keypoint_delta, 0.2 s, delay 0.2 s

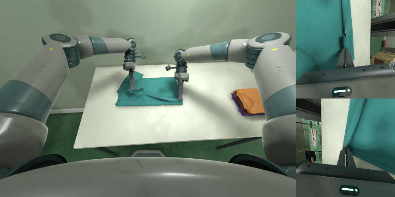R 205 604 385, 4 78 -63, -5 63 78, 4. L -103 575 443, 3 77 -63, 4 -63 -77, 4. Base. Head 0 57. Camera 637, 0 84 54, 100 0 0

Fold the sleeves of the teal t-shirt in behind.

R498516511503487488503484478 L500545519500485487500482478
